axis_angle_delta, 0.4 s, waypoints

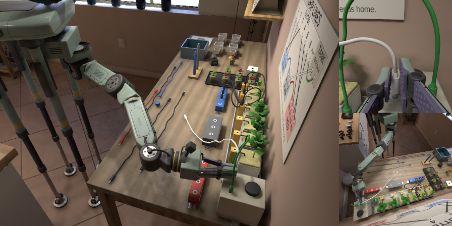R 814 -677 146, 97 -25 -3, -25 -97 2, 10. Base. Camera 610 -1104 724, 4 78 -63, 100 -6 -1

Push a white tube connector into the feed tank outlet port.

position: 0.0 0.0 -1.9; rotation: 0.43 0.90 0.01 0.4; gripper: 0.0
base: 0.0 0.0 0.0
